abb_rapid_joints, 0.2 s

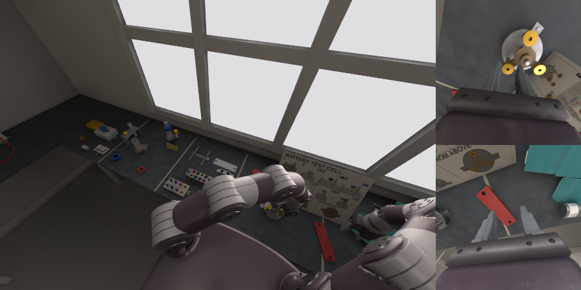R joints 37 47 29 75 0 30 149, 413 -451 134, -1 1 -100, -11 -99 -1, 50. L joints -46 63 23 58 0 35 -21, 398 -166 90, 0 0 -100, 92 39 0, 33. Torso joints 903. Base. Camera 14 30 916, 60 28 -75, 42 -91 0
T_ROB_R: MoveAbsJ [36.5,47.1,28.8,75.2,0.2,29.6,149.4], vmax, fine, tool0;
T_ROB_R: g_MoveTo 50.3;
T_ROB_L: MoveAbsJ [-46.4,63.0,23.1,58.4,-0.1,35.4,-20.6], vmax, fine, tool0;
T_ROB_L: g_MoveTo 33.0;
Set_torso [902.7];
Set_base [0.0,0.0,0.0];

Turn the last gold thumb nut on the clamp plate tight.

T_ROB_L: MoveAbsJ [-46.4,63.1,23.0,58.2,0.0,35.6,7.4], vmax, fine, tool0;
